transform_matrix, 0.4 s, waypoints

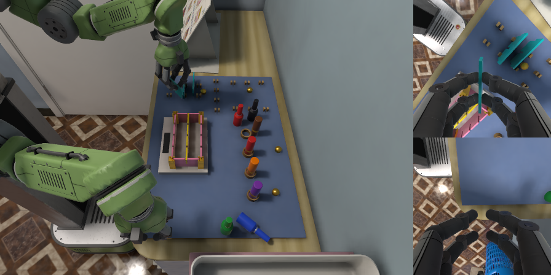R 423 -321 998, 0 0 -100, 100 1 0, 11, tips 18 -14 147, 18 13 146, -18 14 146, -18 -14 146. L 450 115 1017, -1 1 -100, 79 62 0, 0, tips 19 4 145, 18 -10 146, -18 -9 146, -18 4 145. Base. Camera 531 -461 1570, 2 55 -83, 100 -1 2
right matrix: -0.006 1.000 -0.003 0.423 1.000 0.006 -0.001 -0.321 -0.001 -0.003 -1.000 0.998; gripper: 0.011; thumb: 0.018 -0.014 0.147; index: 0.018 0.013 0.146; middle: -0.018 0.014 0.146; ring: -0.018 -0.014 0.146
left matrix: -0.619 0.786 -0.005 0.450 0.786 0.619 0.006 0.115 0.008 -0.001 -1.000 1.017; gripper: 0.000; thumb: 0.019 0.004 0.145; index: 0.018 -0.010 0.146; middle: -0.018 -0.009 0.146; ring: -0.018 0.004 0.145
base: 0.000 0.000 0.000

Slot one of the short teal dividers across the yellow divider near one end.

left matrix: -0.973 0.232 -0.004 0.482 0.232 0.973 0.000 0.033 0.004 -0.001 -1.000 1.015; thumb: 0.019 -0.022 0.128; index: 0.018 0.030 0.118; middle: -0.018 0.030 0.118; ring: -0.018 -0.034 0.116
